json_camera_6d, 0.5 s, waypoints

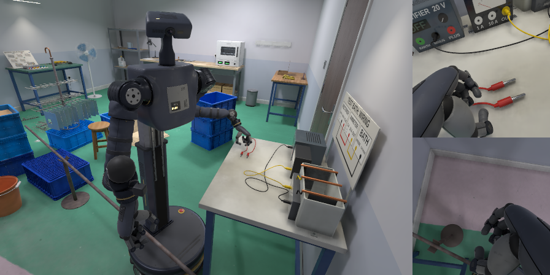R -160 288 624, 56 62 55, -50 78 -37, 11, tips 17 29 106, 17 65 108, 7 43 74, -10 41 66, -21 39 60. L 240 57 1401, -13 99 10, -96 -15 23, 10, tips 17 -29 107, 18 -65 108, 6 -43 75, -10 -40 66, -22 -39 59. Base. Camera 699, 4 -90 -44
{"right": {"position": [-0.160, 0.288, 0.624], "rotation": [0.658, 0.068, -0.750, -0.504, 0.780, -0.371], "gripper": 0.011, "thumb": [0.017, 0.029, 0.106], "index": [0.017, 0.065, 0.108], "middle": [0.007, 0.043, 0.074], "ring": [-0.010, 0.041, 0.066], "little": [-0.021, 0.039, 0.060]}, "left": {"position": [0.240, 0.057, 1.401], "rotation": [-0.237, 0.067, -0.969, -0.962, -0.154, 0.225], "gripper": 0.010, "thumb": [0.017, -0.029, 0.107], "index": [0.018, -0.065, 0.108], "middle": [0.006, -0.043, 0.075], "ring": [-0.010, -0.040, 0.066], "little": [-0.022, -0.039, 0.059]}, "base": [0.000, 0.000, 0.000]}

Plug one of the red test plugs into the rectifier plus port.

{"right": {"position": [-0.160, 0.288, 0.624], "rotation": [0.658, 0.068, -0.750, -0.504, 0.780, -0.371], "gripper": 0.011, "thumb": [0.017, 0.029, 0.106], "index": [0.017, 0.065, 0.108], "middle": [0.007, 0.044, 0.074], "ring": [-0.010, 0.040, 0.066], "little": [-0.021, 0.039, 0.060]}, "left": {"position": [0.229, 0.107, 1.389], "rotation": [-0.261, 0.061, -0.963, -0.954, -0.166, 0.248], "gripper": 0.010, "thumb": [0.017, -0.029, 0.107], "index": [0.018, -0.065, 0.108], "middle": [0.006, -0.043, 0.075], "ring": [-0.010, -0.040, 0.067], "little": [-0.021, -0.039, 0.059]}, "base": [0.000, 0.000, 0.000]}
